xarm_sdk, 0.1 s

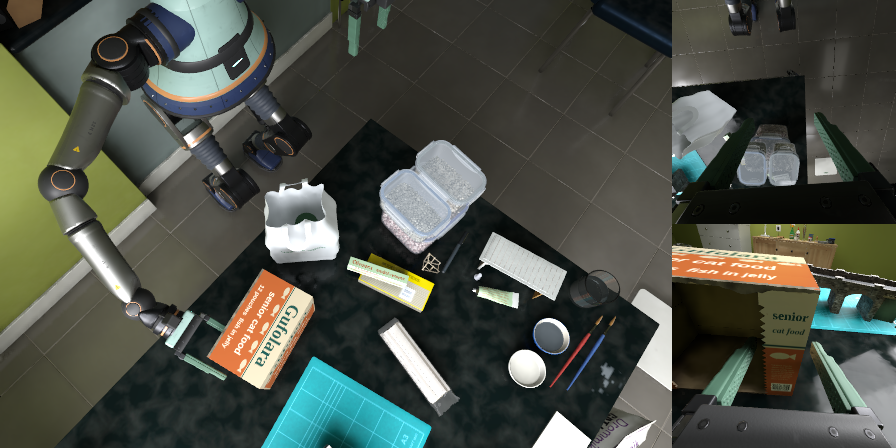R 630 -537 817, 92 19 -34, 19 -98 -1, 72. L 469 100 1148, 0 0 -100, 0 100 0, 80. Camera 838 -451 1841, -22 28 -94, 76 64 1
right.set_servo_cartesian([629.7, -537.1, 817.4, -178.3, -70.3, 9.6])
right.set_gripper_position(765)
left.set_servo_cartesian([469.0, 99.6, 1147.6, -180.0, 0.0, -180.0])
left.set_gripper_position(850)

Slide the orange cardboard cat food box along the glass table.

right.set_servo_cartesian([629.1, -537.5, 817.1, -178.3, -70.3, 9.6])
right.set_gripper_position(340)
left.set_servo_cartesian([469.0, 99.5, 1147.5, -180.0, 0.0, -180.0])
